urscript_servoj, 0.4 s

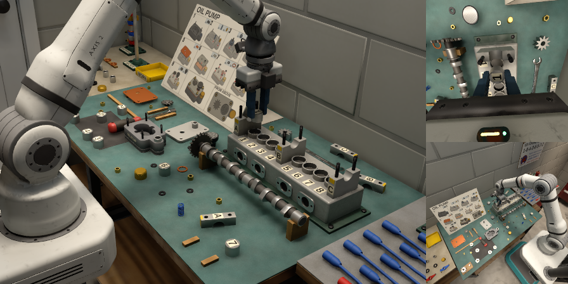R joints -7 36 92 0 53 96, 636 66 139, 0 -1 -100, 100 1 0, 29. Torso joints 483. Base. Camera -136 -857 709, 50 72 -48, 83 -56 1
servoj([-0.1156, 0.6206, 1.6014, -0.0065, 0.9226, 1.6781])
rq_move(188)
set_torso([0.483])
set_base([0.000, 0.000, 0.0000])

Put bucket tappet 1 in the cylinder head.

servoj([-0.1236, 0.6627, 1.6231, -0.0067, 0.8579, 1.6863])
rq_move(208)
set_base([0.000, 0.000, -0.0002])
